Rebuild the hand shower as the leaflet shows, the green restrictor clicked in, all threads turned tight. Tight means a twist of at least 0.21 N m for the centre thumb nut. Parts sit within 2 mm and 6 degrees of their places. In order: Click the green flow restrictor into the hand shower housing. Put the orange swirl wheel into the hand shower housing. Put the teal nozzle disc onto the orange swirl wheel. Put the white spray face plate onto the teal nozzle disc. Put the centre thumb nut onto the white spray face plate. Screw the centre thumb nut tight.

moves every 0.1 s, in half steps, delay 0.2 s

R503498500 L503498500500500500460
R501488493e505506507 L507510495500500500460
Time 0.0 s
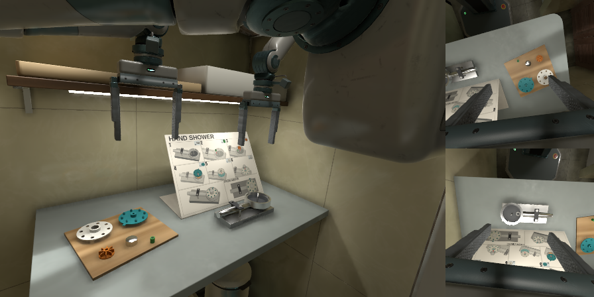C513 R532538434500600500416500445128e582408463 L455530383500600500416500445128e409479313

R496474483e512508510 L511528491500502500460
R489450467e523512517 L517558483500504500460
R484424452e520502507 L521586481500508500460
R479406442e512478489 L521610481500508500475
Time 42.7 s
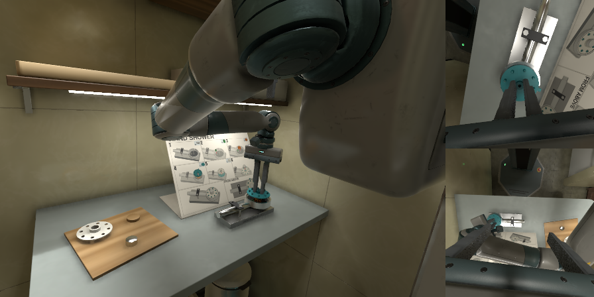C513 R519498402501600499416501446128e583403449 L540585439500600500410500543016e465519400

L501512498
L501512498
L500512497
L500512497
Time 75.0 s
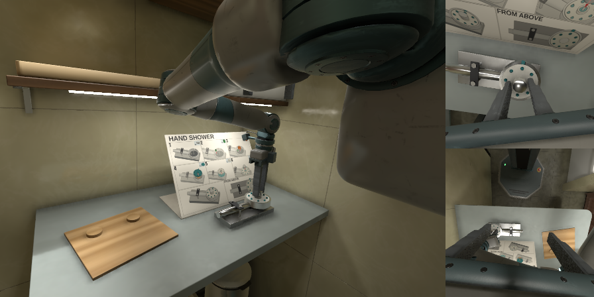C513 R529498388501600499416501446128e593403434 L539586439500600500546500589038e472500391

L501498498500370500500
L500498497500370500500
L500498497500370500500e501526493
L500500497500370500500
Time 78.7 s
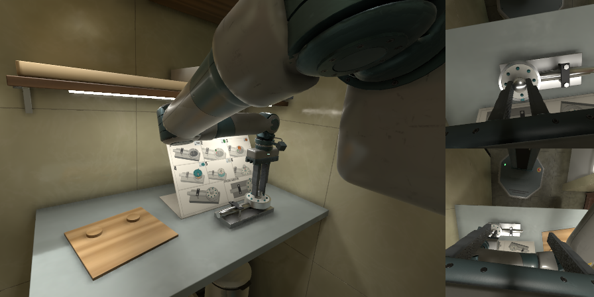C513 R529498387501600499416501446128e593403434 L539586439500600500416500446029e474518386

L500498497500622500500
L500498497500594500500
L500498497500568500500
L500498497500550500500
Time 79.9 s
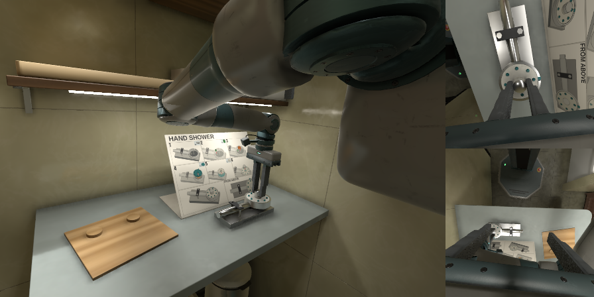C513 R529498388501600499416501446128e593403434 L540587439500600500449500586029e472506389

L500498497500634500500
L500498497500634500500
L500498497500634500500
L500498497500634500500
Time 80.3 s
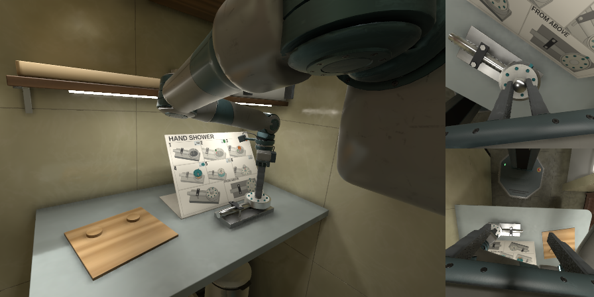C513 R529498388501600499416501446128e593403434 L540587439500600500526500597029e472501391

L500498497500622500500
L500498497500594500500
L500498497500568500500e502484504
L501498498500552500500
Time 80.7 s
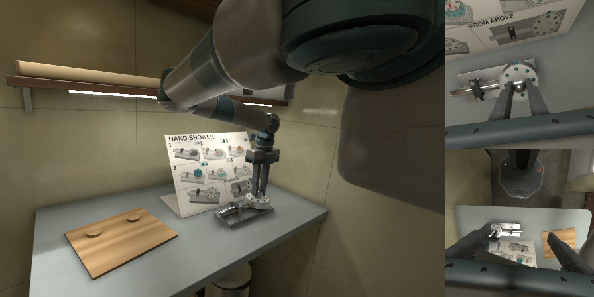C513 R529498388501600499416501446128e593403434 L540587439500600500587500550029e472498391

L501498498500546500500
L501498498500544500500
L501498498500554500500
L501498498500582500500
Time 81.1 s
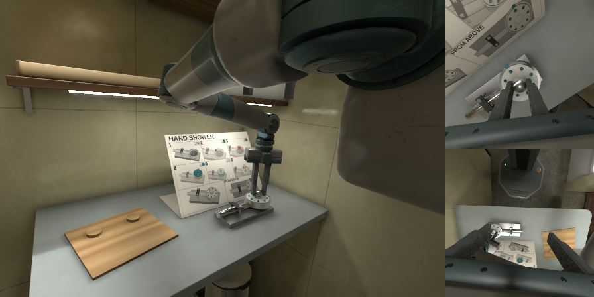C513 R529498388501600499416501446128e593403434 L540587439500600500599500514029e473496392

L501498498500610500500
L501498498500628500500
L501498498500616500500e506486505
L501498498500576500500
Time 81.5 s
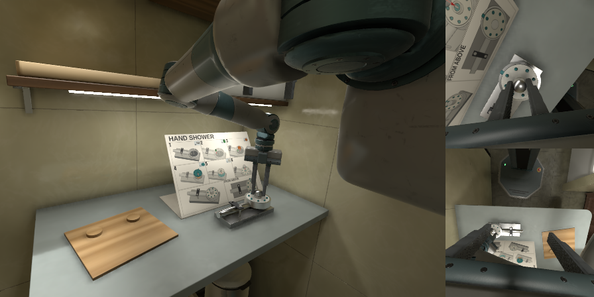C513 R529498387501600499416501446128e593403434 L539587439500600500595500470029e473495392

hold
hold
hold
hold
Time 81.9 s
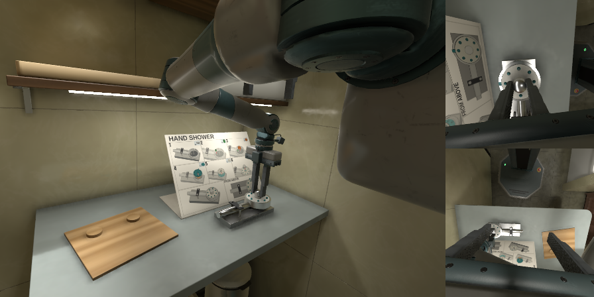C513 R529498387501600499416501446128e593403435 L539587439500600500568500426029e473493393

L501498498500500500510
L501498498502500501508
hold
hold
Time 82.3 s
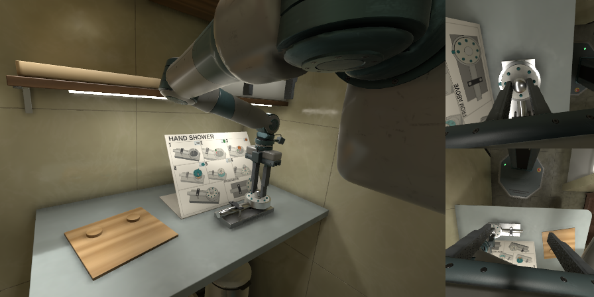C513 R529498387501600499416501446128e593403435 L540587439500600500567500426039e473493393

L500498497500482500500
L500498497500440500500
L500498497500398500500
L500498497500372500500e495514496
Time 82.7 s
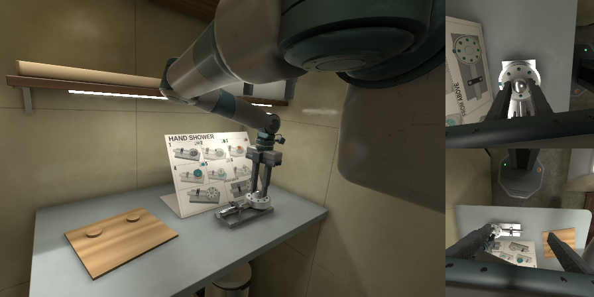C513 R529498388501600499416501446128e593403435 L540587439500600500571500430037e474492393

L501498498500366500500
L500498497500364500500
L501498498500364500500
L500498497500362500500
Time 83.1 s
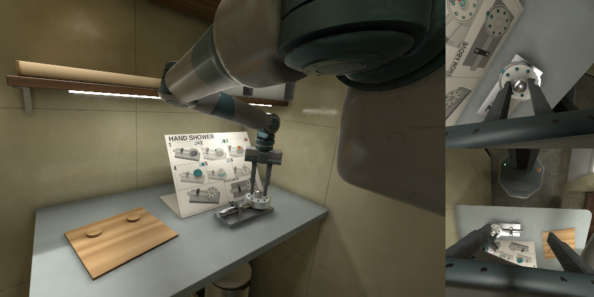C513 R529498388501600499416501446128e593403434 L540587439500600500600500496037e473495393

L500498497502362501500e501522496
L500498497502362501500
L501498498502362501500
L501500498500362500500e500522494
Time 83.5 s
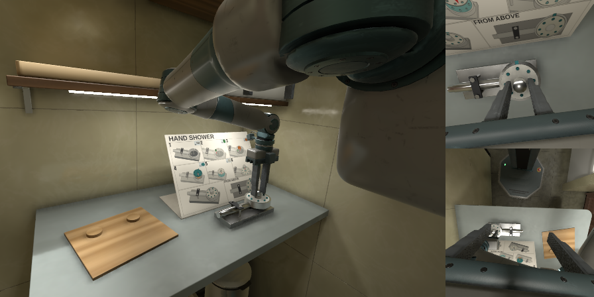C513 R529498388501600499416501446128e593403434 L539586439500600500571500571037e472499391

L501500498500364500500
L500498497500364500500
L500498497500364500500
L501498498500362500500
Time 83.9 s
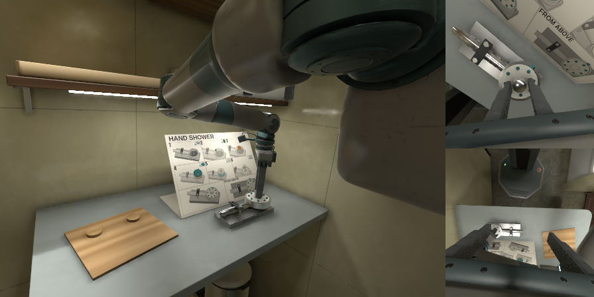C513 R529498388501600499416501446128e593403434 L540587439500600500496500600037e472502390

L501498498500362500500e501524493
L501500498500362500500
L500498497500362500500
L500498497500364500500
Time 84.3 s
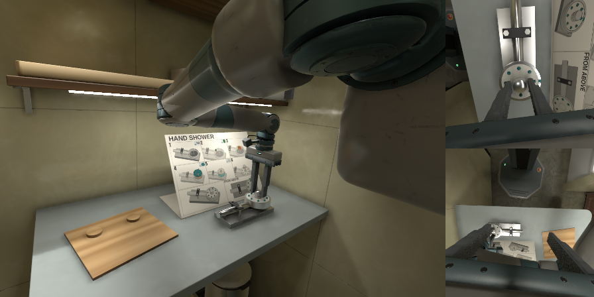C513 R529498387501600499416501446128e593403434 L540587439500600500424500565037e472508389

L500498497500364500500
L501498498500364500500e508534491
L501500498500362500500
L501500498500362500500
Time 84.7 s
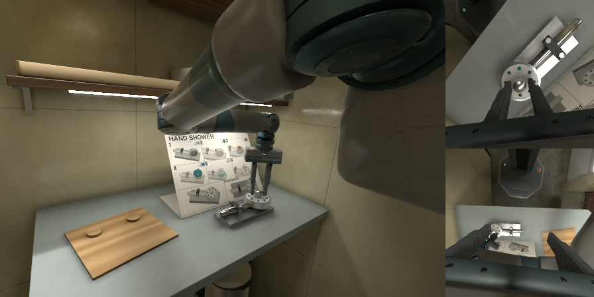C513 R529498388501600499416501446128e593403434 L539586439500600500401500489037e472513387

L501500498500362500500
L500498497500362500500e512538489
L500498497500362500500
L501498498502364501500
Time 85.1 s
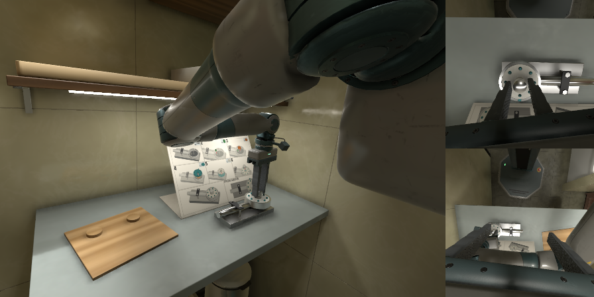C513 R529498388501600499416501446128e593403434 L540587439500600500441500419037e474520385

L501498498500380500500
L501498498500422500500
Le504506498
hold
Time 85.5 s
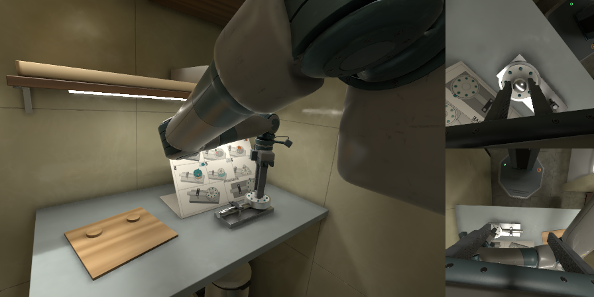C513 R529498387501600499416501446128e593403434 L540586439500600500515500401037e476527383

hold
hold
L500498497502500501463
hold
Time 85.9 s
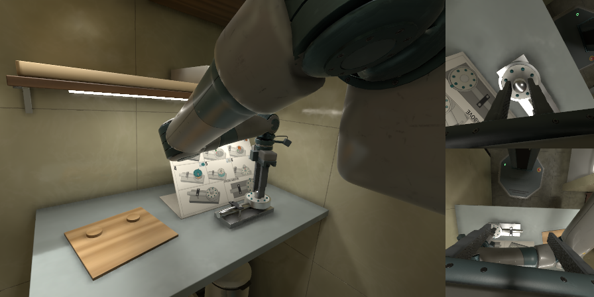C513 R529498388501600499416501446128e593403435 L540587439500600500523500403037e477528382

hold
hold
L500498497500506500500
L500500497500520500500
L500500497500546500500
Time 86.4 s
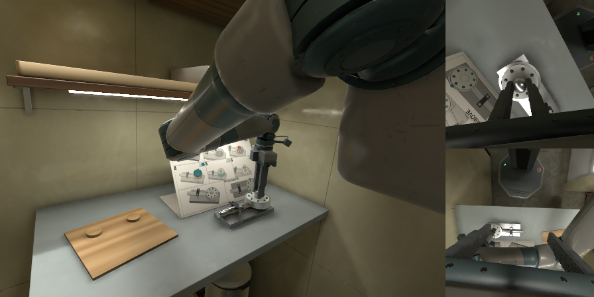C513 R529498388501600499416501446128e593403435 L540587439500600500523500403029e477528382

L500500497500582500500
L500500497500610500500
L500500497500628500500e487458515
L500500497500632500500
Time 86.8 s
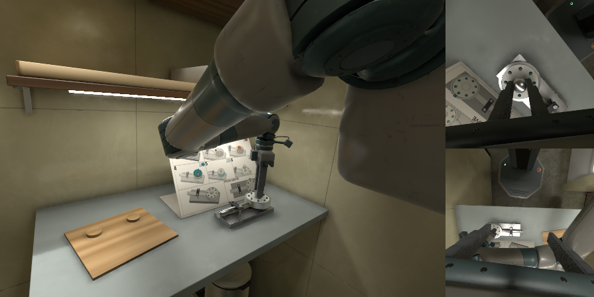C513 R529498387501600499416501446128e593403435 L540587439500600500500500400029e476526383

L501500498500634500500
L501500498500634500500
L501500498500634500500e491458513
L500500497500634500500
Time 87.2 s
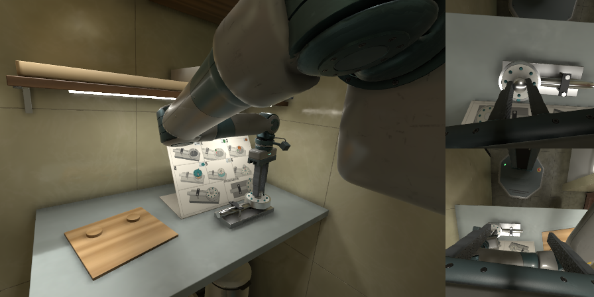C513 R529498387501600499416501446128e593403435 L540587439500600500430500429029e474519385

L500500497500632500500
L501500498502632501500
L501500498502634501500
L501500498500634500500
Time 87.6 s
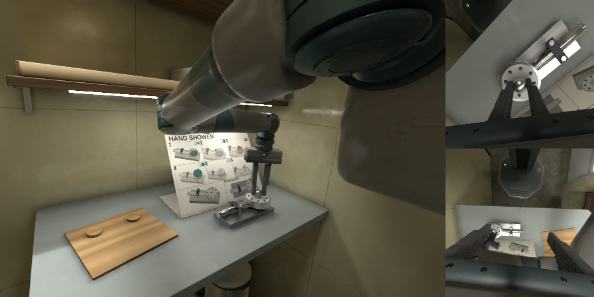C513 R529498387501600499416501446128e593403435 L540587439500600500400500501029e472512387

L501500498500634500500e501468511
L501498498500634500500
L501498498500634500500
L501498498500634500500
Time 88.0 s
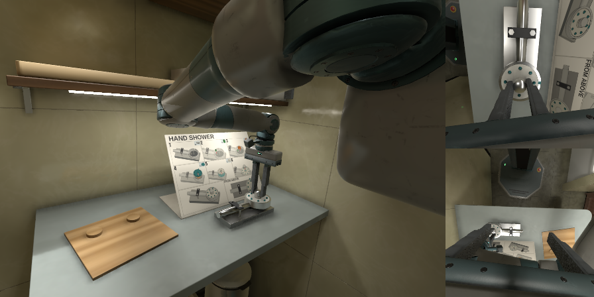C513 R529498387501600499416501446128e593403434 L539587439500600500431500572029e472507389

L501498498500634500500
L501498498500634500500e502474507
L501498498500634500500
L501498498500634500500
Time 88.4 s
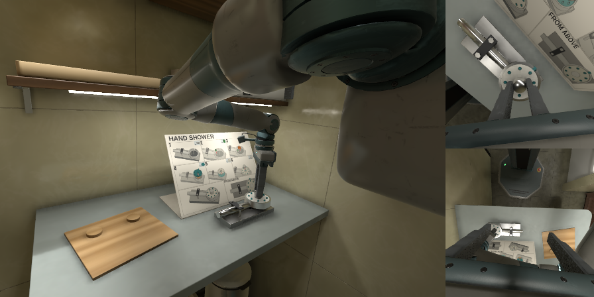C513 R529498388501600499416501446128e593403434 L539587439500600500505500600029e472503390

L501498498500634500500
L500498497500634500500e500476506
L500498497500632500500
L500498497500632500500
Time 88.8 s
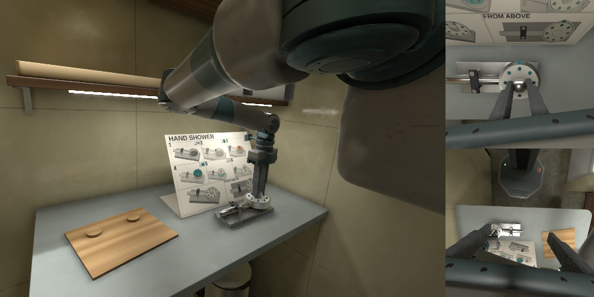C513 R529498387501600499416501446128e593403434 L539587439500600500575500566029e473499391

L500498497500634500500
L501498498500634500500
L501498498500634500500e506486505
L500498497500616500500
